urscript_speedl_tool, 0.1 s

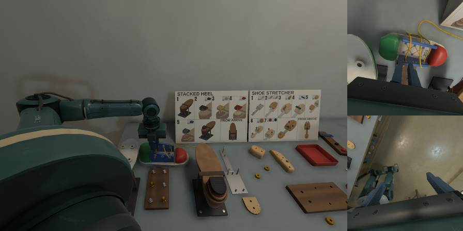R 455 187 -185, 0 100 0, 73 0 -68, 110. L -86 467 431, 0 100 1, 100 0 0, 14. Base. Head 43 34. Camera 587, 0 56 83, 100 0 0

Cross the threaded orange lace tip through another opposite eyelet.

speedl(in_tool([0.000, 0.000, 0.000, 0.00, 0.00, 0.00]), a=5) # right
rq_move(0) # right
speedl(in_tool([-0.074, 0.003, 0.015, 0.00, 0.00, 0.00]), a=5) # left
rq_move(222) # left
set_base([0.000, 0.000, 0.00])
set_head([0.00, 0.00])
